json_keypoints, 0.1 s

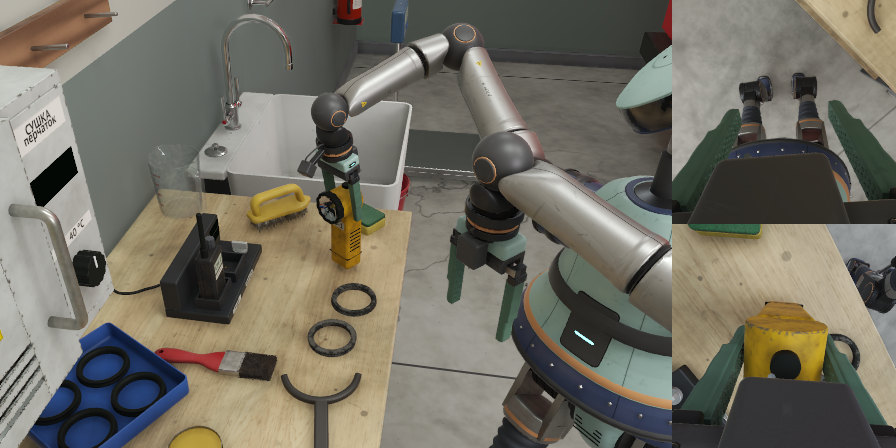R 221 -520 150, -18 -3 -98, -14 99 0, 60. L 345 -48 282, 0 0 -100, 0 -100 0, 80. Camera 868 371 868, -47 -67 -57, -82 57 0
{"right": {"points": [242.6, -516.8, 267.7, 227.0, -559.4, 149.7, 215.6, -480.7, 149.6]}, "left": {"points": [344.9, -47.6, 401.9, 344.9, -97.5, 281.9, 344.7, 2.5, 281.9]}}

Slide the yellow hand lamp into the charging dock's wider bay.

{"right": {"points": [243.4, -513.9, 302.8, 232.2, -553.3, 184.9, 214.6, -486.9, 184.4]}, "left": {"points": [344.6, -46.8, 402.1, 344.6, -96.9, 282.1, 344.5, 3.1, 282.1]}}
